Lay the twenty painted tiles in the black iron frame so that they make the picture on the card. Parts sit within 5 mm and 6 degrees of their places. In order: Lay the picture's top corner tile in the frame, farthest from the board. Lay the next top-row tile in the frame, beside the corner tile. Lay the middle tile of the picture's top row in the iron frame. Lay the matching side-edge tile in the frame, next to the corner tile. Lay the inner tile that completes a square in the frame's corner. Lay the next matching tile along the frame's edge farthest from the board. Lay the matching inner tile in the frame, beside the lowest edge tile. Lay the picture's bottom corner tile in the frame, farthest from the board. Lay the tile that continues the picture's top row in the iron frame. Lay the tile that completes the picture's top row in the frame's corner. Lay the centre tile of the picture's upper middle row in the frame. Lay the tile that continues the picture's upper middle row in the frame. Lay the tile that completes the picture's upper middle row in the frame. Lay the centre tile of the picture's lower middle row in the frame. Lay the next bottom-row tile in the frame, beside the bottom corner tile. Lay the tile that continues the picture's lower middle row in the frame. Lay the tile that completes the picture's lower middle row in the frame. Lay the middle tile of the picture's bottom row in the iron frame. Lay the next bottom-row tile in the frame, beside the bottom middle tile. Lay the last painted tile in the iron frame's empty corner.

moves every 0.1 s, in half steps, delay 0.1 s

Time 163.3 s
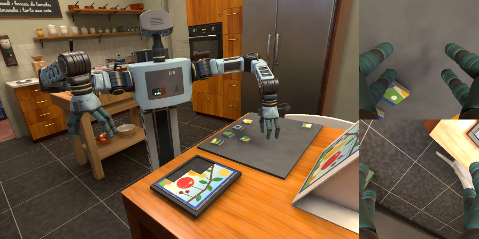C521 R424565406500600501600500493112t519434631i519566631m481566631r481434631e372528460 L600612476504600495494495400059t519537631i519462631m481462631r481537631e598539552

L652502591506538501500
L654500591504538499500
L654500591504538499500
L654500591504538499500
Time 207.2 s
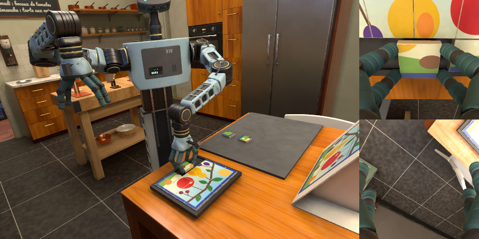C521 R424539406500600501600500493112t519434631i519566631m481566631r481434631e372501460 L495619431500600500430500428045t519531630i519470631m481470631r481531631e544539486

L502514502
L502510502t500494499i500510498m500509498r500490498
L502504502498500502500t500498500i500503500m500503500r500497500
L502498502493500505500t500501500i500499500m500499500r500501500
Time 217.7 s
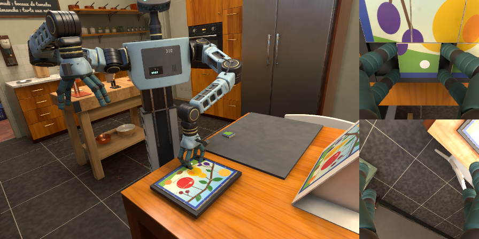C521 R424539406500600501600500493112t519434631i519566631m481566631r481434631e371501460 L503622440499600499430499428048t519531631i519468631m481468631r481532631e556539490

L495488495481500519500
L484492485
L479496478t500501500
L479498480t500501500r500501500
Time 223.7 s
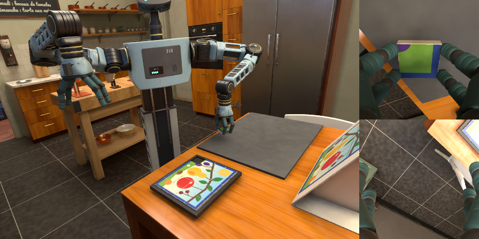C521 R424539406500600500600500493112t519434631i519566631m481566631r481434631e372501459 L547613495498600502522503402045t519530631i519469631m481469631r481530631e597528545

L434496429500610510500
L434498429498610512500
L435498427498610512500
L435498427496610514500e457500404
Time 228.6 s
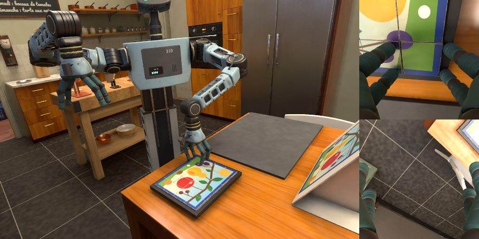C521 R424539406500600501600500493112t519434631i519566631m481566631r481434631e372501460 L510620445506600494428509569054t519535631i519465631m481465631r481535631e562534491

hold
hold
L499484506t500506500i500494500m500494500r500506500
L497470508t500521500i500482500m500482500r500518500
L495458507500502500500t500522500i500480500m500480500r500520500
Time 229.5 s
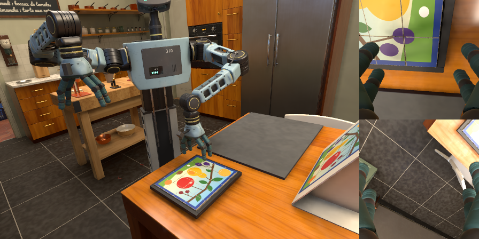C521 R424539406500600501600500493112t519434631i519566631m481566631r481434631e371501460 L508613445506600494430509570095t519556631i519445631m481445631r481555631e563531491

L437438423506538503500
L429430412508544503500
L425426409505546505500
L432432418505546505500
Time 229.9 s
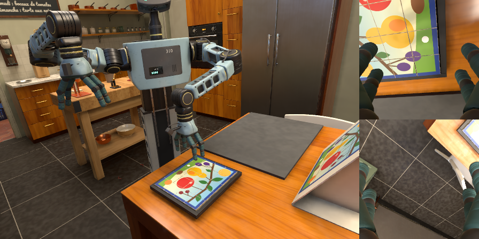C521 R424539406500600500600500493112t519434631i519566631m481566631r481434631e372501460 L500604433504600497443505582096t519556631i519444631m481444631r481556631e552528485

L444442432505546507500
L459458451503538505500
L473472467501528504500
L484484483500516502500
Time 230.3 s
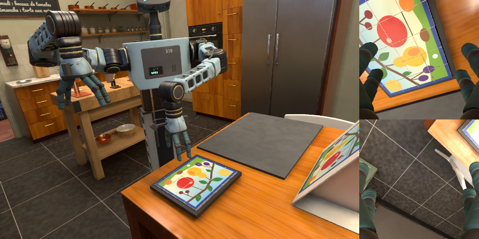C521 R424539406500600500600500493112t519434631i519566631m481566631r481434631e372501460 L490594421501600500465500594096t519556631i519444631m481444631r481556631e536526481

hold
hold
hold
L502498502
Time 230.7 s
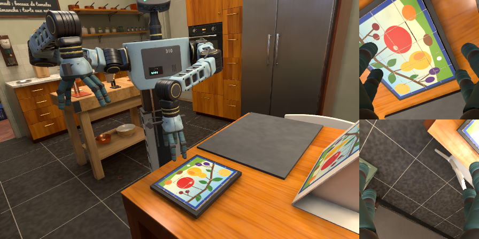C521 R424539406500600500600500493112t519434631i519566631m481566631r481434631e372501460 L488592419500600500472500596096t519556631i519444631m481444631r481556631e532525481

hold
hold
hold
hold
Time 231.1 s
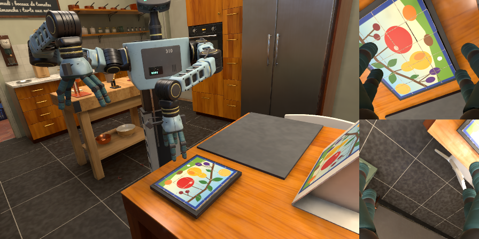C521 R424539406500600501600500493112t519434631i519566631m481566631r481434631e372501460 L488592419500600500472500596096t519556631i519444631m481444631r481556631e532525481

hold
hold
hold
hold
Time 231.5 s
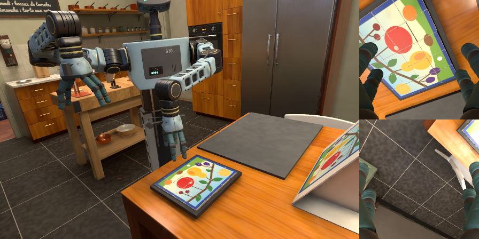C521 R424539406500600501600500493112t519434631i519566631m481566631r481434631e372501460 L488592419500600500472500596096t519556631i519444631m481444631r481556631e532525481

done
